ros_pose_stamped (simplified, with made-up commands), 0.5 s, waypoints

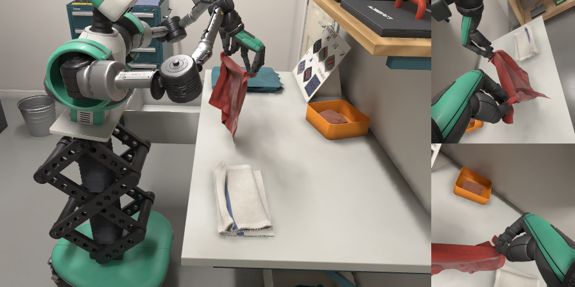R 533 7 1094, -1 1 -100, 100 -5 -1, 0, tips 15 41 125, 22 52 126, 7 51 126, -13 47 122, -28 49 110. L 454 177 1100, 0 -1 -100, -43 90 0, 0, tips 14 -36 124, 22 -52 126, 5 -51 127, -13 -47 122, -28 -49 109. Base. Camera 436 -1196 1520, -1 86 -51, 100 2 2
right_pose: {position: {x: 0.5326, y: 0.0073, z: 1.0944}, orientation: {x: -0.726, y: -0.688, z: 0.000, w: 0.007}}
right_gripper: {position: 0.0000}
right_thumb: {thumb_x: 0.0152, thumb_y: 0.0415, thumb_z: 0.1249}
right_index: {index_x: 0.0220, index_y: 0.0525, index_z: 0.1263}
right_middle: {middle_x: 0.0070, middle_y: 0.0514, middle_z: 0.1259}
right_ring: {ring_x: -0.0127, ring_y: 0.0470, ring_z: 0.1218}
right_little: {little_x: -0.0276, little_y: 0.0489, little_z: 0.1096}
left_pose: {position: {x: 0.4543, y: 0.1774, z: 1.1000}, orientation: {x: 0.220, y: -0.976, z: 0.003, w: 0.001}}
left_gripper: {position: 0.0004}
left_thumb: {thumb_x: 0.0136, thumb_y: -0.0364, thumb_z: 0.1241}
left_index: {index_x: 0.0217, index_y: -0.0521, index_z: 0.1262}
left_middle: {middle_x: 0.0048, middle_y: -0.0515, middle_z: 0.1273}
left_ring: {ring_x: -0.0128, ring_y: -0.0473, ring_z: 0.1218}
left_little: {little_x: -0.0276, little_y: -0.0488, little_z: 0.1088}
base: {forward: 0.0000, left: 0.0000, turn_left: 0.000}

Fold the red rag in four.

right_pose: {position: {x: 0.5545, y: -0.0116, z: 1.0266}, orientation: {x: -0.807, y: -0.591, z: 0.005, w: 0.004}}
right_thumb: {thumb_x: 0.0219, thumb_y: 0.0862, thumb_z: 0.0976}
right_index: {index_x: 0.0187, index_y: 0.0260, index_z: 0.1129}
right_middle: {middle_x: 0.0049, middle_y: 0.0384, middle_z: 0.1185}
right_ring: {ring_x: -0.0127, ring_y: 0.0469, ring_z: 0.1218}
right_little: {little_x: -0.0275, little_y: 0.0489, little_z: 0.1096}
left_pose: {position: {x: 0.4992, y: 0.1726, z: 1.0352}, orientation: {x: 0.203, y: -0.979, z: -0.002, w: 0.000}}
left_gripper: {position: 0.0000}
left_thumb: {thumb_x: 0.0214, thumb_y: -0.0791, thumb_z: 0.1000}
left_index: {index_x: 0.0178, index_y: -0.0236, index_z: 0.1108}
left_middle: {middle_x: 0.0050, middle_y: -0.0345, middle_z: 0.1178}
left_little: {little_x: -0.0275, little_y: -0.0487, little_z: 0.1087}
base: {forward: 0.0001, left: -0.0001, turn_left: 0.000}
